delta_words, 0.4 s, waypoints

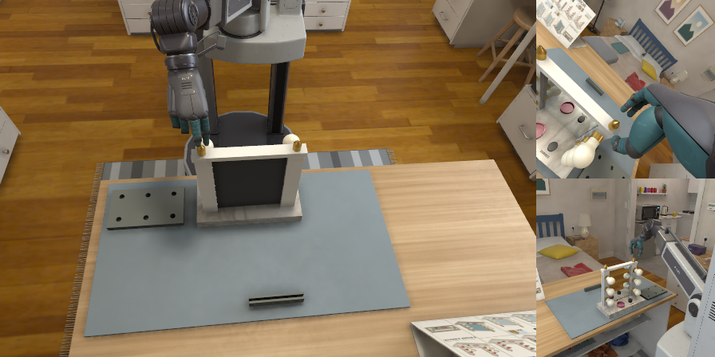R -120 617 539, -1 100 -3, 24 -2 -97, 45, tips 15 17 122, 24 78 123, 6 78 123, -8 32 78, -18 32 70. Base. Camera 973, 4 83 56, 100 -5 0

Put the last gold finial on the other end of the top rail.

R left 7 up 41 away 69 tipaway 0 open 14t500493500i500507500m500507500r500500499l500500500 B500500500
